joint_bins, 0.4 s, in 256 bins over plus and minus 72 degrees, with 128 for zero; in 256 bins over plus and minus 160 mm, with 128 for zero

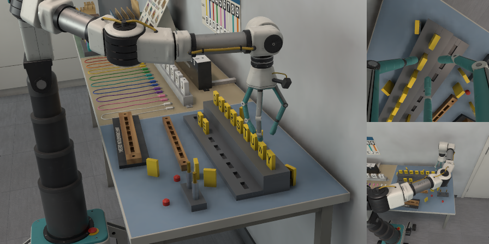R joints 70 58 -67 54 -102 88 -5, 603 -519 151, 0 0 -100, -100 1 0, 47, tips 0 -30 199, 26 15 200, -26 15 200. Torso joints 443. Base. Camera 102 -1773 813, 19 89 -42, 97 -24 -6

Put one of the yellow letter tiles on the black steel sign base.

128 128 128 129 128 128 129 67 128 128 128 128 128 128 128 128 128 128 128 129 128
